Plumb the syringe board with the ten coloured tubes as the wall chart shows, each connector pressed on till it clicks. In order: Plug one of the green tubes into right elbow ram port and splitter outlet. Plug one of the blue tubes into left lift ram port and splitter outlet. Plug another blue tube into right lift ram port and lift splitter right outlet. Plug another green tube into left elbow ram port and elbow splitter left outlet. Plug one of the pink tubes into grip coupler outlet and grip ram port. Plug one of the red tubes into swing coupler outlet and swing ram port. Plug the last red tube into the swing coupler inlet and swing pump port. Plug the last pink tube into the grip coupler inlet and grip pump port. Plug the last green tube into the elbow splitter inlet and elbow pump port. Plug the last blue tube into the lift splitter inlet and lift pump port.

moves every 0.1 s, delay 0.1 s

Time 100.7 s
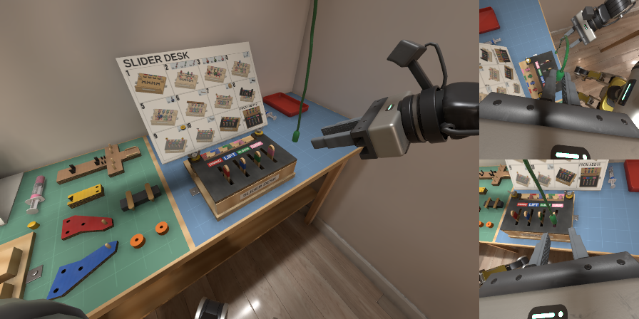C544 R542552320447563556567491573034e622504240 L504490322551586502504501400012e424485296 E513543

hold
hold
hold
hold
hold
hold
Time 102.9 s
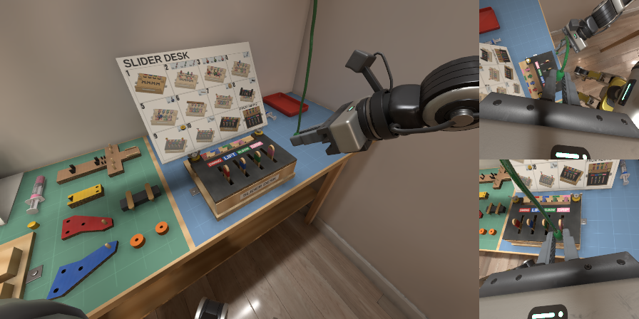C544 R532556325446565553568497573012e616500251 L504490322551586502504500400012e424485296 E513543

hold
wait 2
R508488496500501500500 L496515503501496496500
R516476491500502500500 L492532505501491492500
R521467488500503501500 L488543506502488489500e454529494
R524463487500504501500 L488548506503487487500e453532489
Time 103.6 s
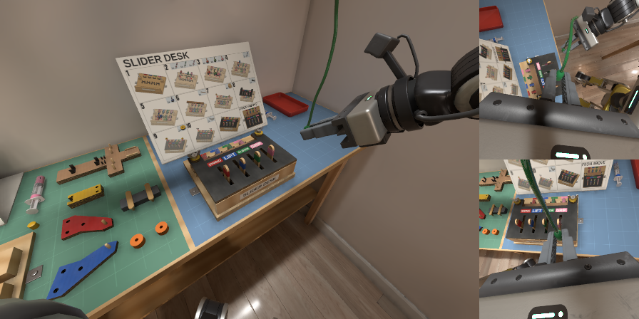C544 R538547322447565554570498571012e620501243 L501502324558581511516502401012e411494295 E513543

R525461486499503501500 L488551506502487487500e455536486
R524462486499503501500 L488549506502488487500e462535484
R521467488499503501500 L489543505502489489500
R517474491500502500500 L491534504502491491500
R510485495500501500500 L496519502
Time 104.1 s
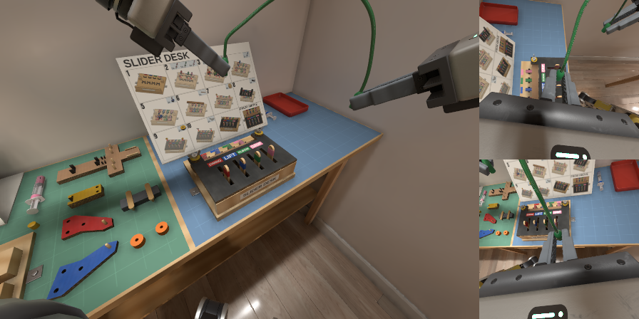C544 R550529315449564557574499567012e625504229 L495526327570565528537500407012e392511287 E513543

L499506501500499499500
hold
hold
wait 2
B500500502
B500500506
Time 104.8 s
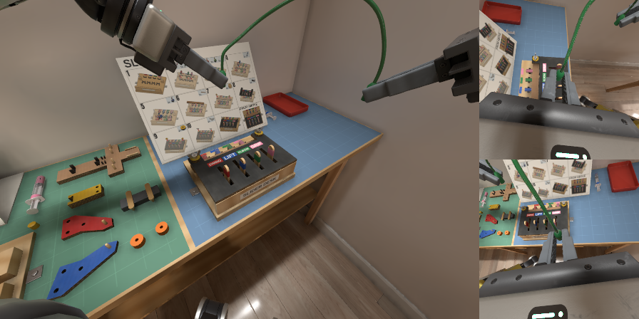C544 R551527314449564557574500567012e625504229 L495527327571565529538500407012e391512286 E513543

B500500511
B500500515
B500500519
B500500524
B500500528
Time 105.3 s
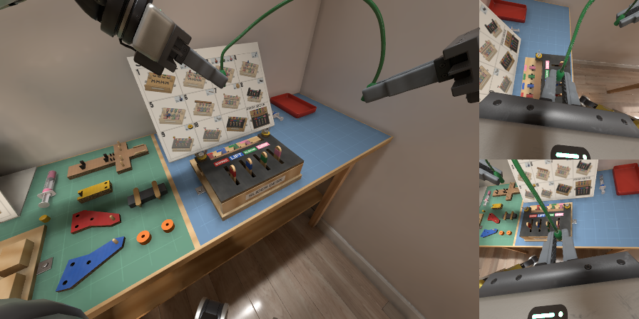C544 R551527314449564557574500567012e625504230 L495527327571565529538500407012e391512285 E513543

L499500500 B500500532
B500500537
R499500500 B500500541
B500500544
B500500548
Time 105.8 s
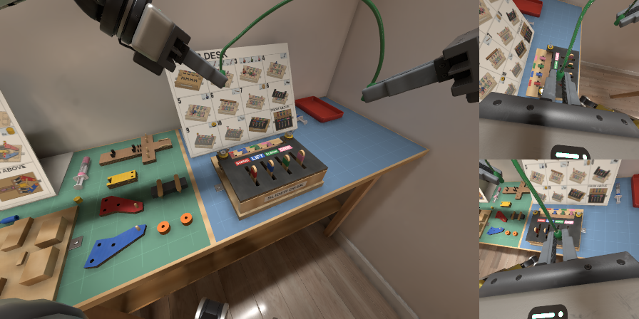C544 R551527314449564557574500567012e625504229 L495527327571565529538500407012e391512286 E513543

B500500552
B500500555
L500500500500499500500 B500500559
R500499501 B500500562
B500500565
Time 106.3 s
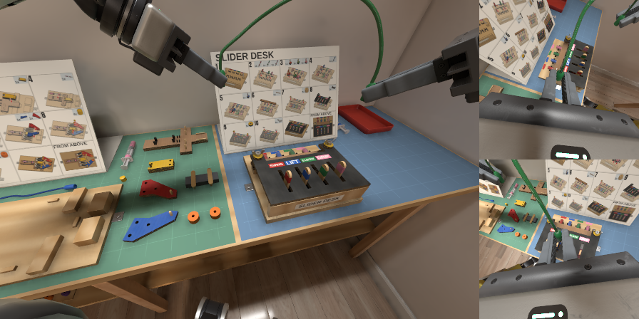C544 R551527314449564557574500567012e625504232 L495527327571565529538500408012e389512284 E513543

B500500568
L499500499 B500500571
B500500573
L500500500 B500500575
B500500577
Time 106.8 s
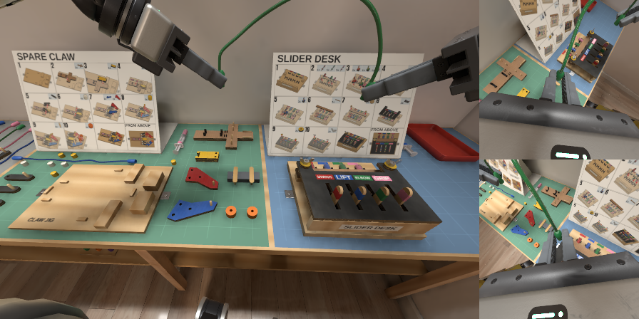C544 R551527315449564557574500567012e625504233 L495527327571564529539500408012e389512283 E513543

B500500579
B500500581
B500500583
R499500500 B500500584
B500500585
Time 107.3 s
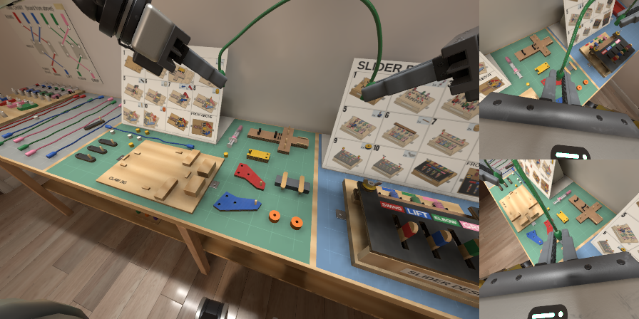C544 R551527315449564557574500567012e625504233 L495527327571565529539500408012e389512283 E513543

B500500586
B500500587
B500500587
B500500587
B500500587
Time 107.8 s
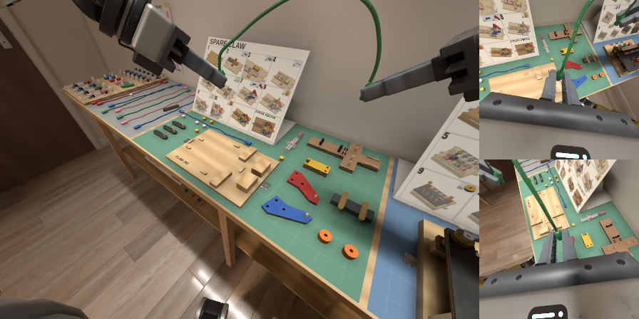C544 R551527315449564557574500567012e625504233 L495527327571564529539500408012e389512283 E513543

B500500587
B500500586
B500500585
B500500584
B500500583
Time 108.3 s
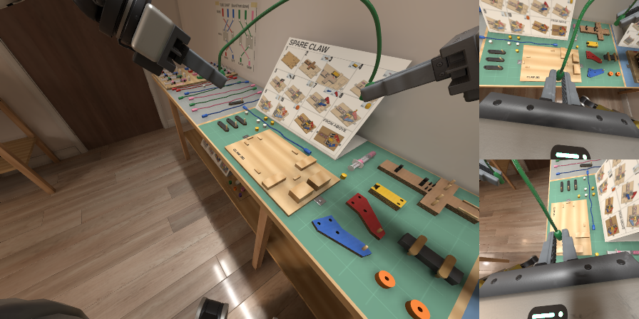C544 R551527315449564557574500567012e625504233 L495527327571564529539500408012e389512283 E513543

B500500582
B500500580
B500500578
B500500576
B500500574
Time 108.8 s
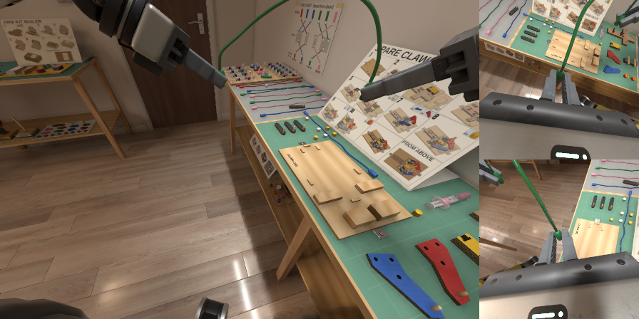C544 R551527315449564557574500567012e625504233 L495527327571564529539500408012e389512283 E513543

R501500499 B500500571
B500500569
B500500566
B500500563
B500500560
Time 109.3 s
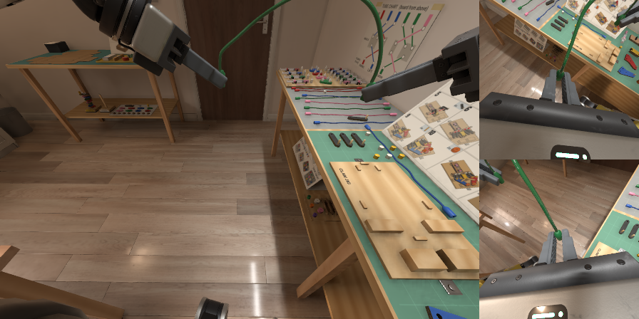C544 R551527314449564557574500567012e625504232 L495527327571564529539500408012e389512284 E513543

B500500556
B500500553
B500500549
B500500545
B500500541
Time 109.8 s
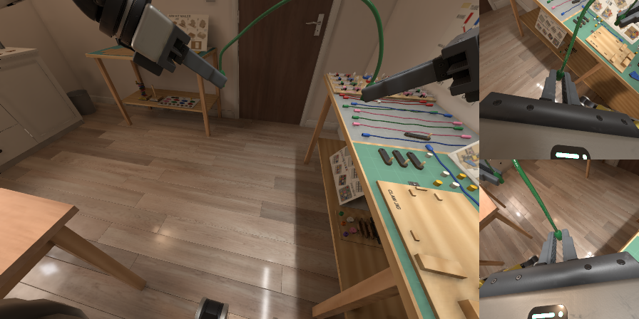C544 R551527314449564557574500567012e625504231 L495527327571564529538500408012e390512285 E513543

B500500538
B500500534
L501500500 B500500530
B500500525
R501500500 B500500521
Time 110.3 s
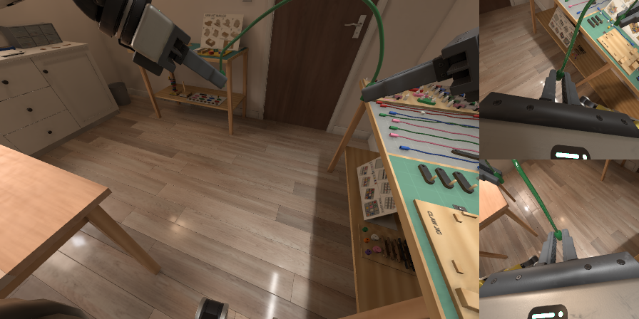C544 R551527314449564557574500567012e625504230 L495527327571565529538500408012e391512286 E513543

B500500516
L501500500500501500500 B500500512
B500500508
L500500500
B503500500
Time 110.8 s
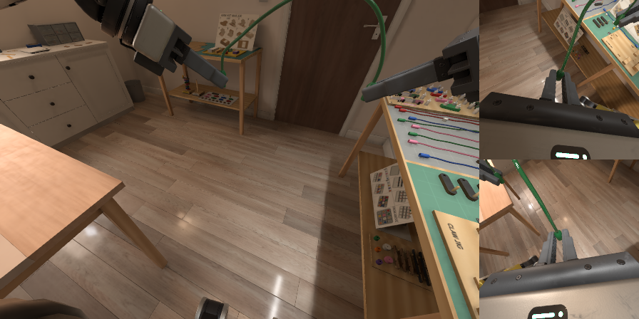C544 R551527314449564557574500567012e625504229 L495527327571565529538500407012e391512287 E513543

B508500500
B514500500
B520500500
B525500500
B531500500
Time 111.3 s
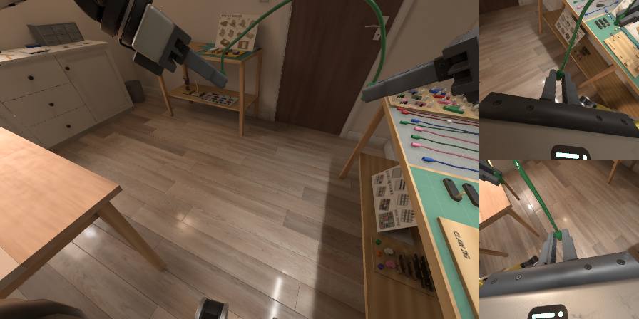C544 R551527314449564557574500567012e626504230 L495527327571564529538500407012e392512288 E513543

B537500500
B542500500
B546500501
B550500501
R500500500 B555500500
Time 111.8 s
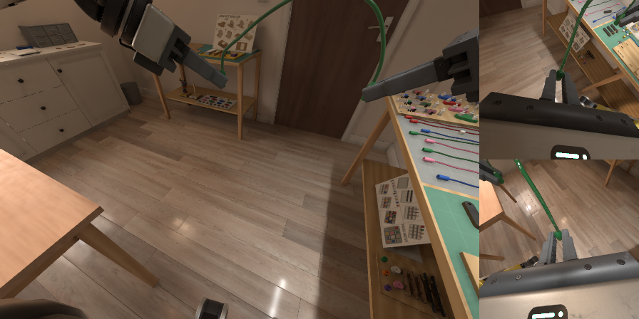C544 R551527314449564557574500567012e626504232 L495527327571564529538500407012e392512290 E513543

B559500500
B562500500
B565500500
B568500500
B570500501
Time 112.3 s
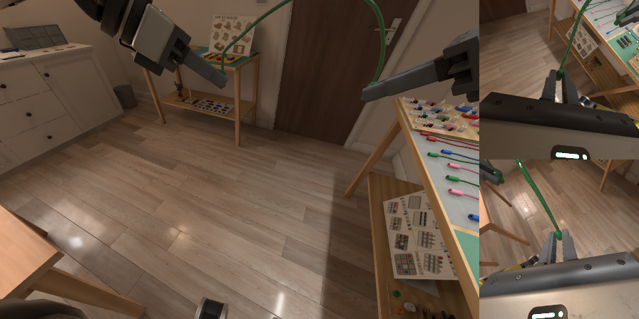C544 R551527314449564557574500567012e626504233 L495527327571565529538500407012e392512290 E513543

B571500501
B573500500
B574500500
B574500501
B573500501
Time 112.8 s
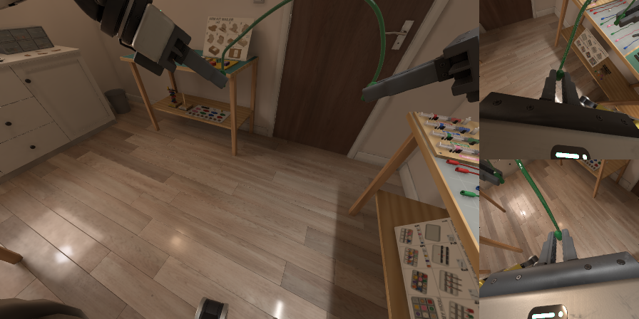C544 R551527314449564557574500567012e626504233 L495527327571565529538500407012e392512290 E513543

B572500500
B571500500
B569500500
B567500500
B565500500
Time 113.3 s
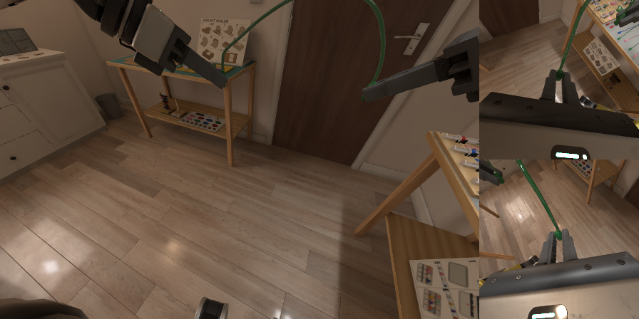C544 R551527314449564557574500567012e626504232 L495527327571565529538500407012e392512290 E513543

B562500501
B558500501
B554500500
B549500500
B545500500
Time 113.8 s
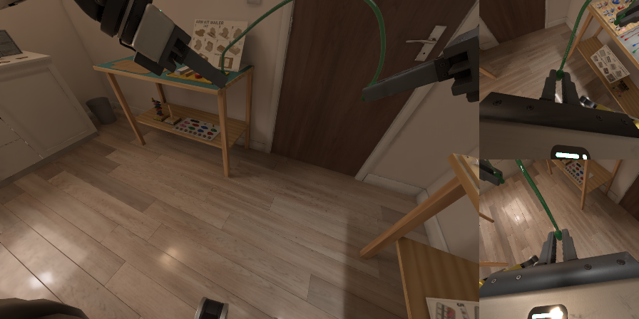C544 R551527314449564557574500567012e626504231 L495527327571565529538500407012e392512289 E513543

B540500500
B535500500
B530500501
B524500500
B518500500
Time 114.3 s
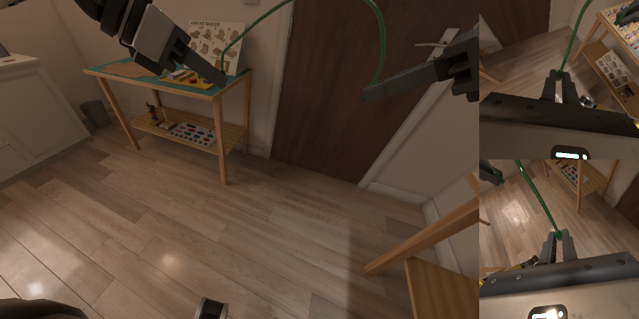C544 R551527314449564557574500567012e625504230 L495527327571565529538500407012e391512288 E513543

B513500500
B507500500
B502500499
B501500494
B504500488
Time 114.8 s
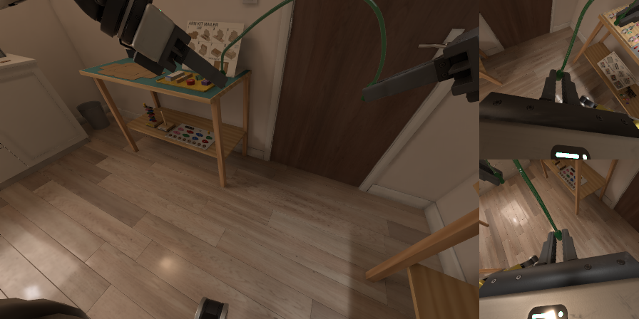C544 R551527314449564557574500567012e625504228 L495527327571565529538500407012e392512287 E513543

B507500481
B508500475
R501500500 L501500500 B510500469
R501500499 B512500463
B514500458
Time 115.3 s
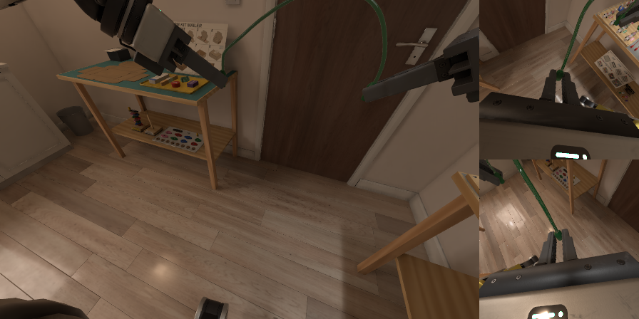C544 R551527314449564557574500567012e626504227 L495527327571564529538500407012e393512289 E513543

B515499452
B517499447
L501500500 B518499442
B520499437
B521499433
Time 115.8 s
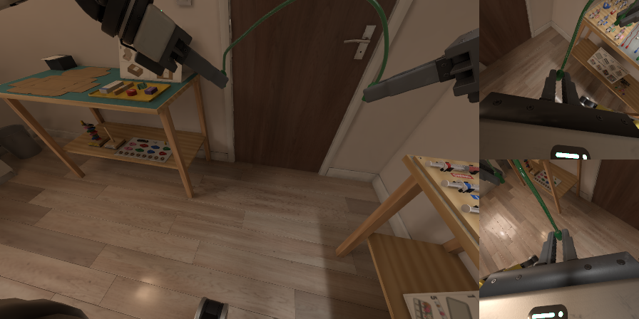C544 R551527314449564557574500567012e625505228 L495527327571565529538500407012e392512287 E513543

R501500500500501500500 B522499430
B523498426
B524498423
L501500500 B525498421
B526498419
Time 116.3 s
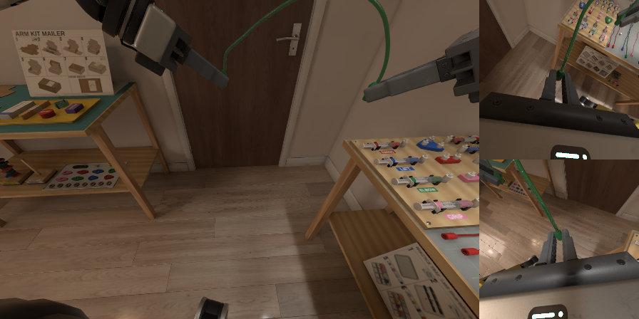C544 R551527314449564557575500566012e626504226 L495527327571565529538500407012e394512292 E513543

B526498417
B526498416
B526498415
B527498415
B527498416
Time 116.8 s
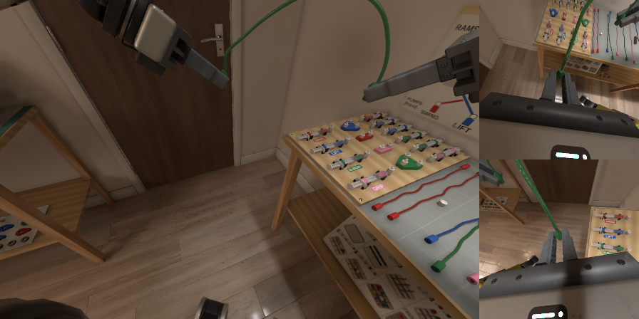C544 R551527314449564557575500566012e625504228 L495527327571565529538500407012e392512287 E513543

B526498417
B526498418
B525498419
B524498422
B524498425
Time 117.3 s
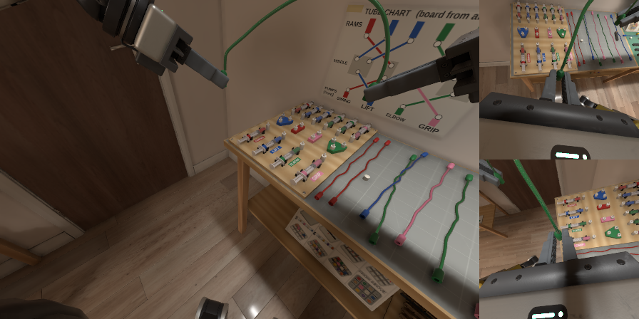C544 R551527314449564557575500566012e626504226 L495527327571565528538500407012e394512291 E513543

B523499428
B521499431
B520499436
B519499440
B518499445
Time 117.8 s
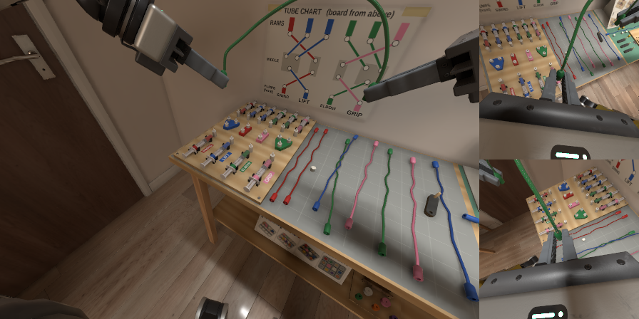C544 R551527314449564557575500566012e626505227 L495527327571565529538500407012e393512290 E513543

B516499450
B514499455
B512500461
R499500500 L499500500 B510500467
B508500473
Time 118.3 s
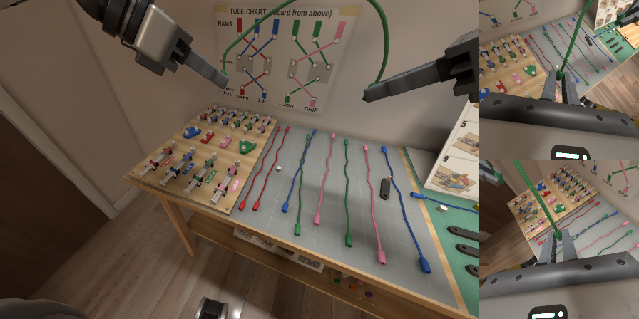C544 R551527314449564557575500566012e625504227 L495527327571565529538500407012e392512288 E513543

B507500479
R500500500 B505500485
R499500501500499500500 L499500500 B503500491
hold
hold
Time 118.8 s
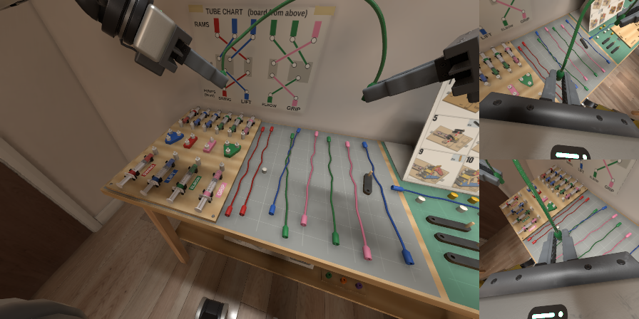C544 R551527314449564557574500567012e625504229 L495527327571565529538500407012e391512287 E513543

hold
hold
B507500499
B518500499
B526500500
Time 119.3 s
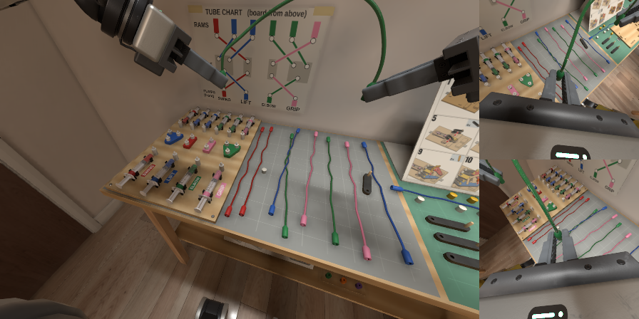C543 R551527314449564557574499567012e626504231 L495527327571564529538500407012e392512289 E513543

B524500500
hold
hold
hold
hold
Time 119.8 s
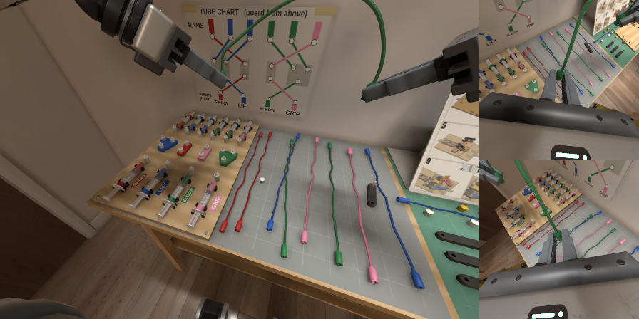C544 R551527314449564557574500567012e625504229 L495527327571565529538500407012e391512287 E513543

hold
hold
R497501501 L500501502
R485507510500502500500 L499507512500504499500
R471513520500504500500 L498513523500507499500
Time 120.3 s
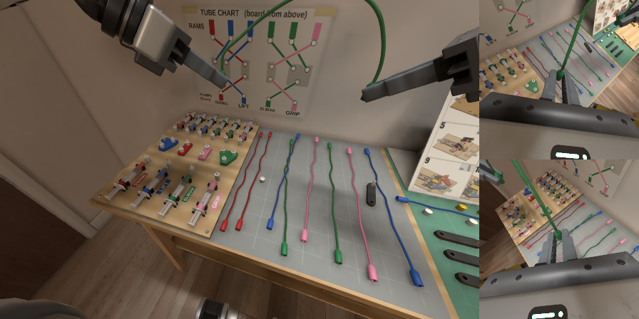C544 R550528315449564557575500567012e624503231 L495528328571564528537500407012e391513288 E513543

R458517529500506500500 L496517534500510498500
R451519533500508500500e459462546 L496519539501512498500
R446521536500508500500e446461550 L496521543501513498500
R443522538500508500500 L496523545501513497500
R444524537500508501500 L496524544501513497500
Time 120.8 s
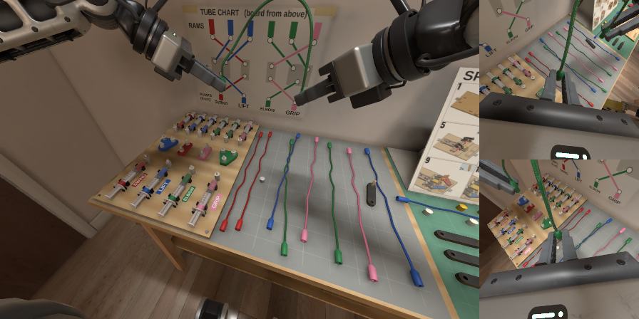C544 R525538332457565563582499557012e600485257 L493538348578562512516499401012e398520297 E513543

R447526535501508501500 L496526542501512498500
R454527531501507501500 L497527537502510498500
R462529526501506501500e456515533 L497530531502509498500
R475532518501504500500e469518525 L498533521501506499500
R486536510500502500500e483522521 L499536511500503500500
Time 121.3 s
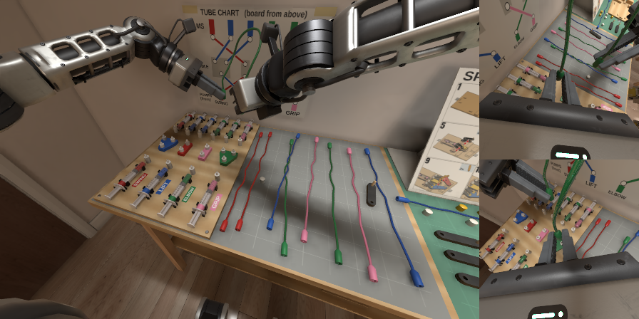C544 R500553348464564568589500547012e575490277 L492553368582558497496500400012e412529308 E513543

R494543505e494529520 L500542505
R499547502e499534519 L499546502
R500538500e501528514 L499538501
R500523499 L500523500
R500510499 L501510499
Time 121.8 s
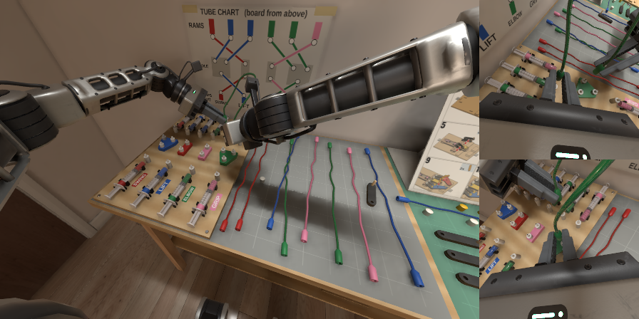C544 R497574350465564568589500546012e573504285 L491574370582558495494500400012e413538308 E513543

R501503500
hold
R500500500 L499500500
R500501501 L499502500
R500508501 L499510500
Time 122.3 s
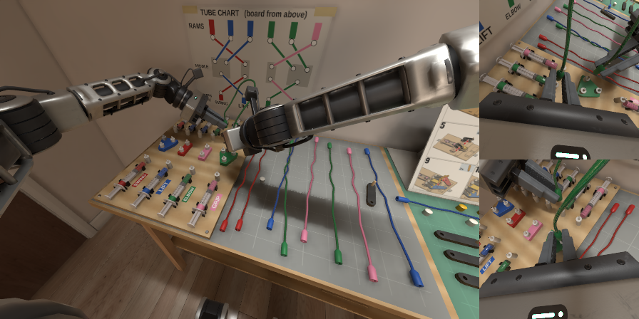C544 R498576350465564568589500545012e573505286 L491576370581558495494500400012e413538308 E513543

R500514501 L499518499
R500512501 L500516499
R500508501 L500509500
R500506500 L500506500
R500508500e498504502 L500508501
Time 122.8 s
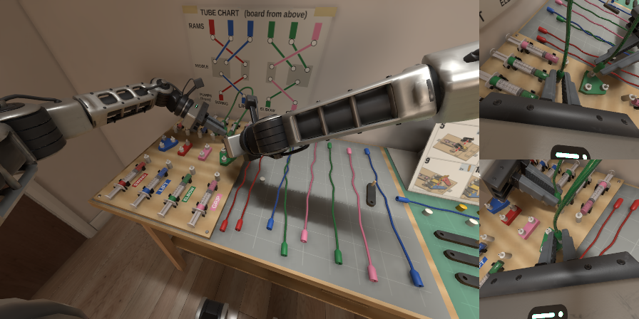C544 R498582351465564568589500545012e574510288 L491583369581558495494500400012e413541308 E513543

R500510500e498506502 L500510501
R501513500e499510503 L499514500
R501517500e500511503 L499518500
R501520500 L499522500
R501518500 L499520501
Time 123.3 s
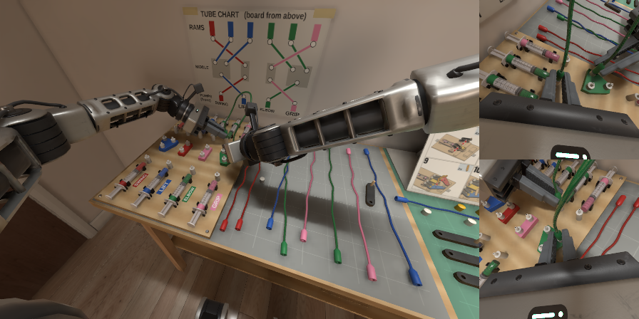C543 R498585352464562570589500546012e574514289 L491585370583556496495501400012e414544309 E513543

hold
hold
R500509500 L499509500499500504500
R500503500496501498510 L499503500499500504510
R500501500497501499509 L499501500499500503509
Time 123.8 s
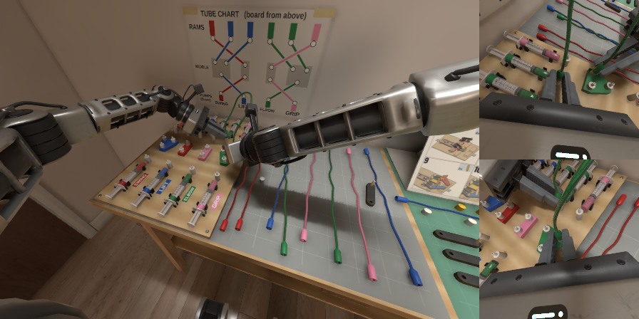C544 R497584351465563569589500545012e574513289 L491586369582557496494500400022e414543308 E513543

hold
hold
R501498499 L499498500
R504493494 L493493501
R507485487 L486485501e492489497
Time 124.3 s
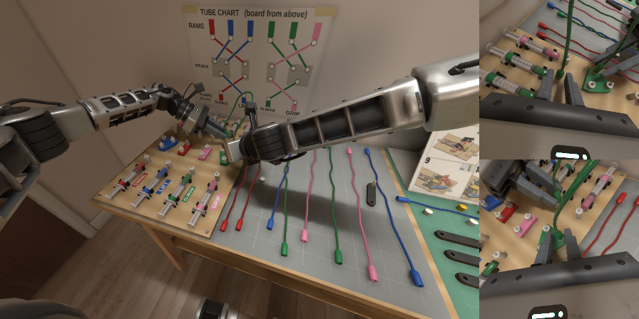C544 R498584350466564568589500545021e574511288 L490584369581558495494500400021e413542308 E513543

R507473486e509475489 L484472501
R506462488e506465484 L486461501
R504450492e503458479 L490451501
R502445495e501457476 L495446500500500500509
R505460496499501501500e503470480 L497448495500499500500
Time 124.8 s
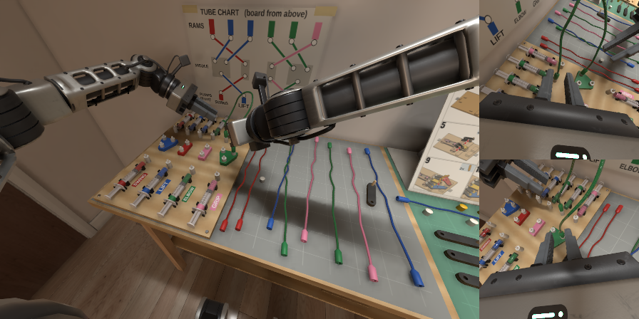C544 R501561344466564569590500545021e578493278 L484562370581558496495500400030e409531307 E513543

R510481494497503503500 L496456488500497501500
R519494492493508507500 L494461476500493502500
R527496490490514511500 L493462464500489503500
R535496487486518516500e532501484 L491463452499486503500
R541496486483521519500e538502478 L490465446499485503500
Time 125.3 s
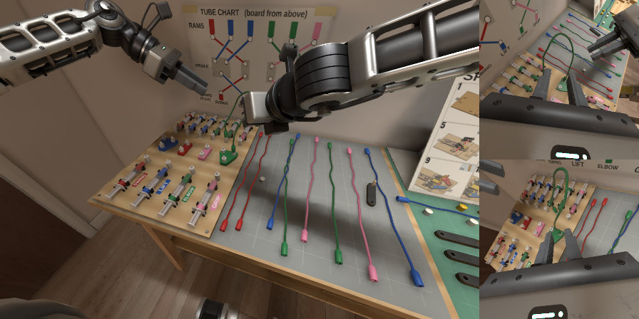C544 R513555339467569565594521525021e589489270 L480539355578562509511500401030e395522294 E513543

R547497485481525521500e542507474 L491469444499485504500
R551497484479527523500e544512470 L492472446499485504500
R554497485477528525500e544516466 L493476454499487504500
R555497485477529525500 L494481464499490503500
R555497485477529524500 L496490480499494502500
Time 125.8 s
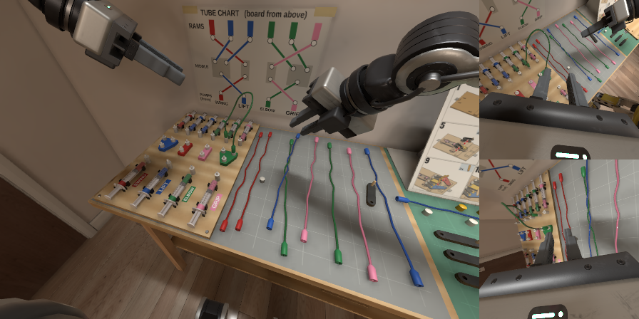C544 R541553331464577553572559464021e612497253 L475525328570566528536501407030e383520277 E513543

R553497485478528524500
R551498487479527522500
R549500487479526519500
R552504487478528516500 L500500500
R555508486476530515500e510511476
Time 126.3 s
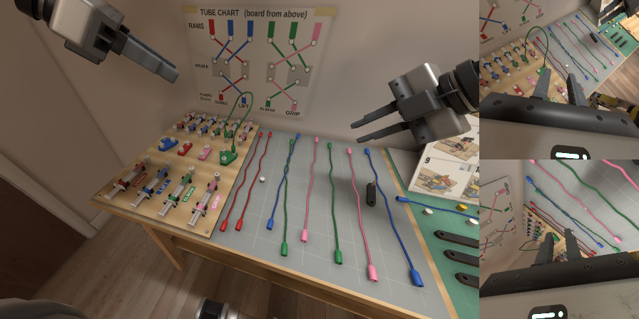C544 R569553323458580542516552416021e626509235 L475524327568567529538501407030e383520277 E513543

R557514485474532515500e509515479
R557518484474532515500e508519483
R553522485476529513500e506517488
R546523487480525511500e505517491
R533524491485518508500
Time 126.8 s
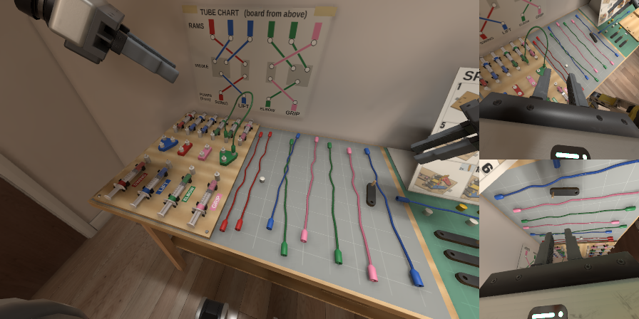C544 R597562314455584529457508410021e630518226 L475524327569567528538501407030e383520277 E513543

R522525494490512505500
R510527497495506502500
R504529498
R501529499
R500525499
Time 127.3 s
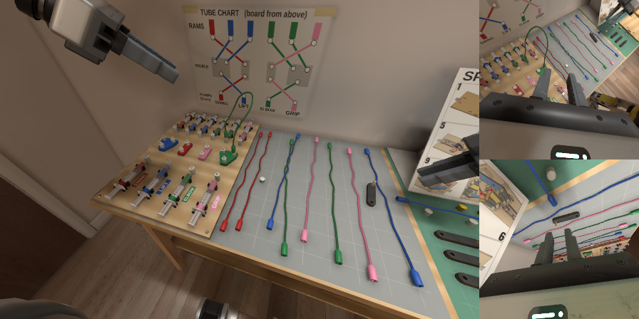C544 R603577312454585527447498415021e630522226 L475524327568567528538501407030e383520277 E513543

R500514499e501508500
hold
R500500500
hold
R500502500501500501506
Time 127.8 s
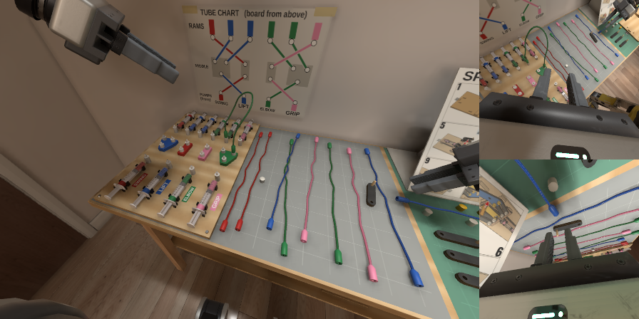C544 R603580312454585527447498415021e631524226 L475524327568567528538501407030e383520277 E513543

R501511501503499504500
R502520501506499507500
R503523500506500507500
R503521500505501505500
R501516501
